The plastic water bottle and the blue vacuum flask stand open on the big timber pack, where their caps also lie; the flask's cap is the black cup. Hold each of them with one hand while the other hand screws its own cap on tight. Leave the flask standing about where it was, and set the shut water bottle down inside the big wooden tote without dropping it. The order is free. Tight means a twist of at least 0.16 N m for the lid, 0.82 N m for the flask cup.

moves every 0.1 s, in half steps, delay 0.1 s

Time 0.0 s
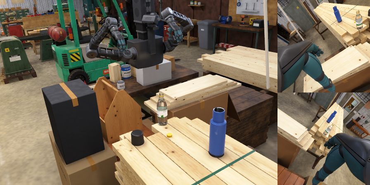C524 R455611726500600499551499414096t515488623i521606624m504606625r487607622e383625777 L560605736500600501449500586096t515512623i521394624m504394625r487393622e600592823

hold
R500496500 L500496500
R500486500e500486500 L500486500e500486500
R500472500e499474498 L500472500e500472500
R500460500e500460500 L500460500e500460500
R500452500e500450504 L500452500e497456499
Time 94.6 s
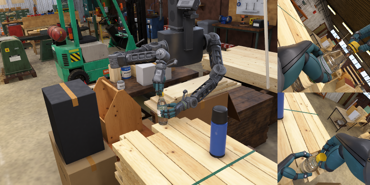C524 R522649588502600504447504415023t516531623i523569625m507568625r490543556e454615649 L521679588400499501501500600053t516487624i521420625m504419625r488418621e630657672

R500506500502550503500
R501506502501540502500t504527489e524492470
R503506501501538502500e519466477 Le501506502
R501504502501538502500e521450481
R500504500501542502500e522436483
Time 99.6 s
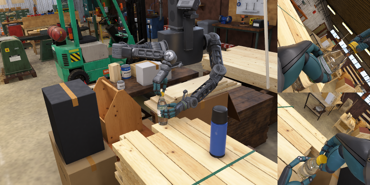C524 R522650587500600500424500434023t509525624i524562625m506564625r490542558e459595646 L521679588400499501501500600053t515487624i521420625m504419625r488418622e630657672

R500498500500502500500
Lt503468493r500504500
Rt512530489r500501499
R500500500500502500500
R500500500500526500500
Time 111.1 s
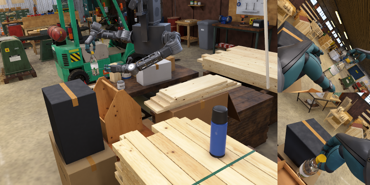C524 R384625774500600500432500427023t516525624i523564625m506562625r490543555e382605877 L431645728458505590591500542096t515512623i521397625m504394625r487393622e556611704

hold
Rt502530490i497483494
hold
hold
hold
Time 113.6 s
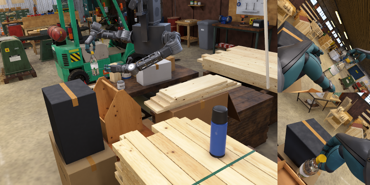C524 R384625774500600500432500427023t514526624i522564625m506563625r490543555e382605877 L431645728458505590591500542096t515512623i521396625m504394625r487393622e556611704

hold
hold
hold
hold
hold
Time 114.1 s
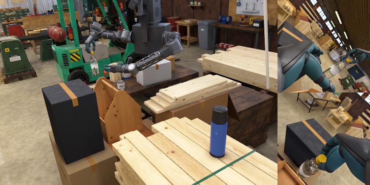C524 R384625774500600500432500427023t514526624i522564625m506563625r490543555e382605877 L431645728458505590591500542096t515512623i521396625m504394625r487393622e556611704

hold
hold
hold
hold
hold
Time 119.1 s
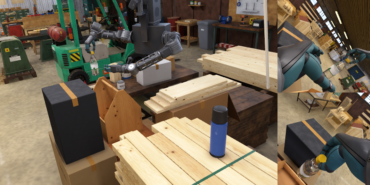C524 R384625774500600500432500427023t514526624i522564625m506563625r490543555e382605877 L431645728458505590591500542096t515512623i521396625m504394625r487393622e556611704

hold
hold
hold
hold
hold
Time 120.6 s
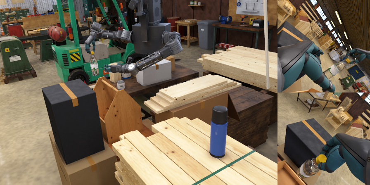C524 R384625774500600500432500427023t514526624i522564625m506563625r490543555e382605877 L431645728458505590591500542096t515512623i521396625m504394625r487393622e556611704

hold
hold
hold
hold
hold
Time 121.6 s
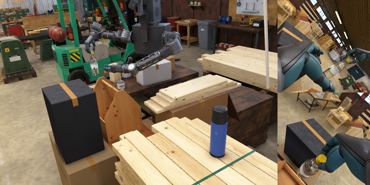C524 R384625774500600500432500427023t514526624i522564625m506563625r490543555e382605877 L431645728458505590591500542096t515512623i521396625m504394625r487393622e556611704

hold
hold
hold
hold
hold
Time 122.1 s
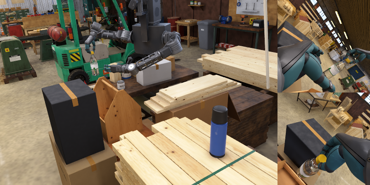C524 R384625774500600500432500427023t514526624i522564625m506563625r490543555e382605877 L431645728458505590591500542096t515512623i521396625m504394625r487393622e556611704

hold
hold
hold
hold
hold
R500498500500498500500
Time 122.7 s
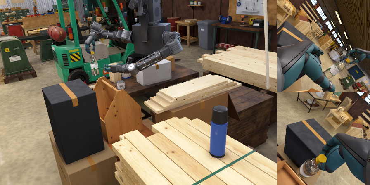C524 R384625774500600500432500427023t514526624i522564625m506563625r490543555e382605877 L431645728458505590591500542096t515512623i521396625m504394625r487393622e556611704

R501508502500492500500
R502524503500484500500
R505548504500470500500
R506568506500456500500
R507586508499444498500
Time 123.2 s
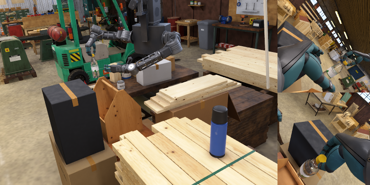C524 R385635775500600501450501414023t514526624i522564625m506563625r490543555e385611883 L431645728458505590591500542096t515512623i521396625m504394625r487393622e556611704

R508596509499438498500
R509602511500436500500
R509602511498436501500e518530524
R509600511497434499500e511518515
R510598510499434498500
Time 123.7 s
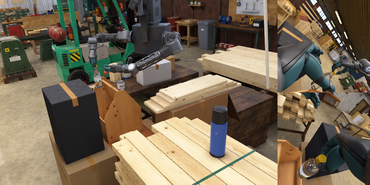C524 R388660777500600500500500400023t514526624i522564625m506563625r490543555e389619891 L431645728458505590591500542096t515512623i521396625m504394625r487393622e556611704

R509600511500436500500
R509598511498434501500
R508598509498434501500
R508598509498434501500
R508600509500434500500
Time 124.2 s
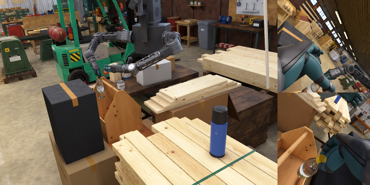C524 R390691780500600500562500421023t514526624i522564625m506563625r490543555e384615882 L431645728458505590591500542096t515512623i521396625m504394625r487393622e556611704

R508600509500436500500
R507606508498442501500
R508614507498450501500
R505618504498464501500e491556432
R502618503500480500500
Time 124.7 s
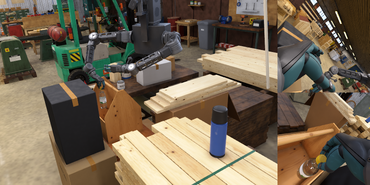C524 R392720782500600500591500459023t514526624i522564625m506563625r490543555e377617859 L431645728458505590591500542096t515512623i521396625m504394625r487393622e556611704

R500630504500490500500
R501630502
R498622501
R499622503
R500616500e534592462
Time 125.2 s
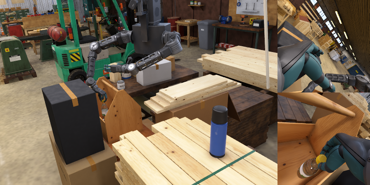C524 R392755783501600500593499463023t514526624i522564625m506563625r490543555e381639843 L431645728458505590591500542096t515512623i521396625m504394625r487393622e556611704

R499604498e542594473
R498584501e541578479
R497564502e537560484
R496542500
R498530501
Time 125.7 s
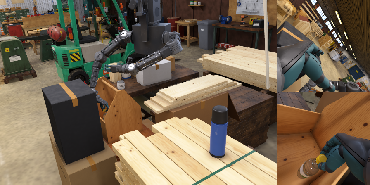C524 R393777783501600500593499463023t514526624i522564625m506563625r490543555e391659837 L431645728458505590591500542096t515512623i521396625m504394625r487393622e556611704

R497520499
R500518500
R499512498
R499506498t504529489i499484494
R501506502501500502500
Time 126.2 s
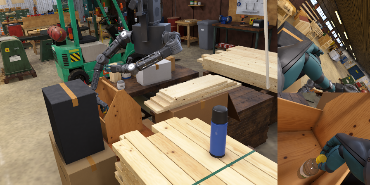C524 R392781782500600500593500463023t514525624i523564625m506563625r490543555e395662834 L431645728458505590591500542096t515512623i521396625m504394625r487393622e556611704

hold
hold
hold
hold
hold
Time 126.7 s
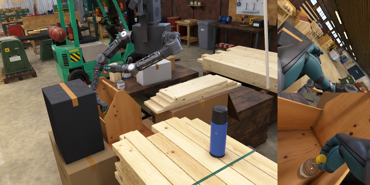C524 R392781782500600500593500462023t514525624i524563625m506563625r490543555e395662834 L431645728458505590591500542096t515512623i521396625m504394625r487393622e556611704

hold
hold
hold
hold
hold
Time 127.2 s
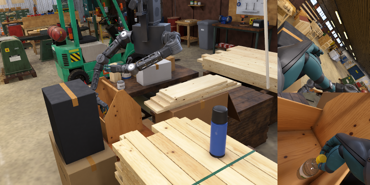C524 R392781782500600500593500462023t514525624i524563625m506563625r490543555e395662834 L431645728458505590591500542096t515512623i521396625m504394625r487393622e556611704

hold
Rt505530490
hold
hold
hold
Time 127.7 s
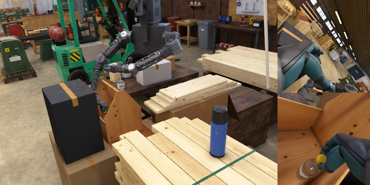C524 R392781782500600500593500462023t515525624i524563625m506562625r490543555e395662834 L431645728458505590591500542096t515512623i521396625m504394625r487393622e556611704

hold
hold
hold
hold
hold
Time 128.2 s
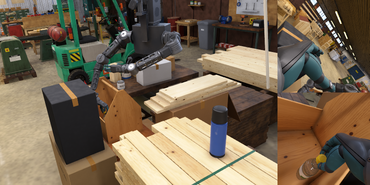C524 R392781782500600500593500462023t515525624i524563625m506562625r490543555e394662834 L431645728458505590591500542096t515512623i521396625m504394625r487393622e556611704

hold
hold
hold
hold
hold
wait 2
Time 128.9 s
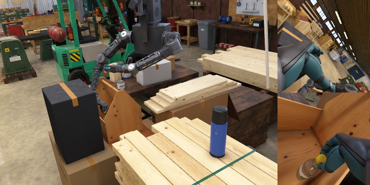C524 R392781782500600500593501462023t515525624i524563625m506562625r490543555e394662834 L431645728458505590591500542096t515512623i521396625m504394625r487393622e556611704

hold
hold
hold
hold
hold
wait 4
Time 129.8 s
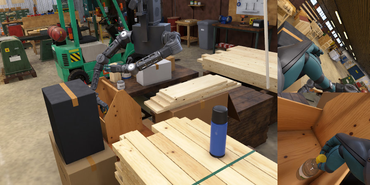C524 R392781782499600500593501462023t515525624i524563625m506562625r490543555e394662834 L431645728458505590591500542096t515512623i521396625m504394625r487393622e556611704

hold
hold
hold
hold
hold
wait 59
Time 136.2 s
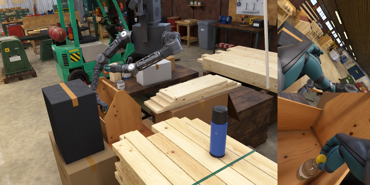C524 R392781782499600500593501462023t515525624i524563625m506562625r490543555e394662834 L431645728458505590591500542096t515512623i521396625m504394625r487393622e556611704

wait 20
Rt503530489i497483494m500489495
hold
hold
hold
hold
hold
hold
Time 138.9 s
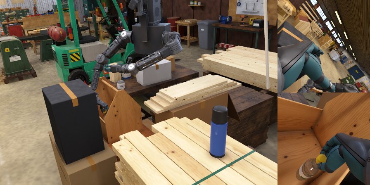C524 R392781782500600500593500462023t515525624i523564625m506563625r490543555e394662834 L431645728458505590591500542096t515512623i521396625m504394625r487393622e556611704

hold
hold
hold
hold
hold
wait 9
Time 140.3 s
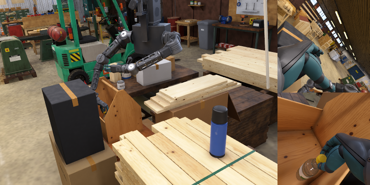C524 R392781782500600500593500462023t515525624i523564625m506563625r490543555e394662834 L431645728458505590591500542096t515512623i521396625m504394625r487393622e556611704

hold
hold
hold
hold
hold
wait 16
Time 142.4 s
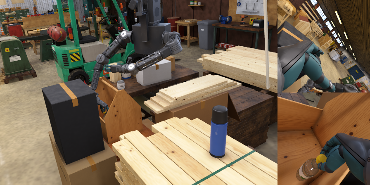C524 R392781782500600500593501462023t515525624i523564625m506563625r490543555e394662834 L431645728458505590591500542096t515512623i521396625m504394625r487393622e556611704

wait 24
R502504503499500498500
R500504504
R497504506498500497500
R494504506499500494500
R491504505499500494500e520522491
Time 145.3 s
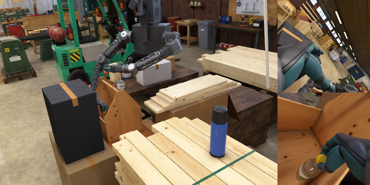C524 R391781783502600499593498462023t515525624i523564625m506563625r490543555e395663834 L431645728458505590591500542096t515512623i521396625m504394625r487393622e556611704

R490504503499500494500e524524489
R491504508499500494500e520520486
R491502505497500495500e516516484
R493502504497500495500e516514484
R496500505e510512490
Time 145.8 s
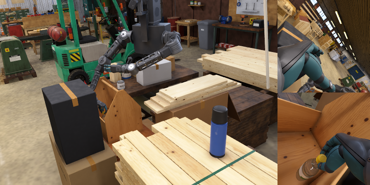C524 R388781784507600497592493462023t515526624i523564625m506563625r490543555e400667832 L431645728458505590591500542096t515512623i521396625m504394625r487393622e556611704

R496500505t502529490e506508494
R499504503t501522493i499487495m500491496e502506496
Rt501508499i500495499m500497499e501506497
Rt501499500i500501500m500501500
Rt501497500i499503500m500503500
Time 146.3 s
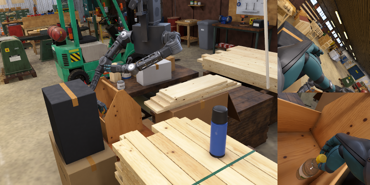C524 R387781784508600497592492462025t514525624i524565625m507565625r490543555e401668831 L431645728458505590591500542096t515512623i521396625m504394625r487393622e556611704

Rt501495500i499505500m500504500
Rt501491500i499510500m500511500r500498504
R498500501500500500500t500494501i500510500m500512500r500497506
Rt500498500i500508499m499510499r500498508
R500498500t500497500i501506500m500505500
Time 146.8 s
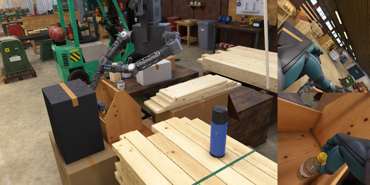C524 R387782784508600497592492462047t515517624i523577625m506578625r490540562e401669830 L431645728458505590591500542096t515512623i521396625m504394625r487393622e556611704

R500492500i501503500m500501500r500500504
R500484500i501500500
R500468500i500499500
R500450500
R500426500
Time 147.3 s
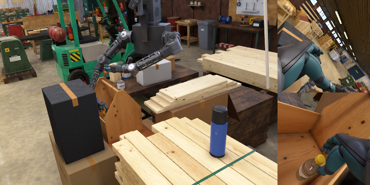C524 R388775784507600497592492462051t515514624i524580625m506580625r490540566e394663838 L431645728458505590591500542096t515512623i521396625m504394625r487393622e556611704

R502406499501500502500
R504386500502500503500e446412566
R507372500502500503500e454406564
R508366498e468414560
R509366499503498501500
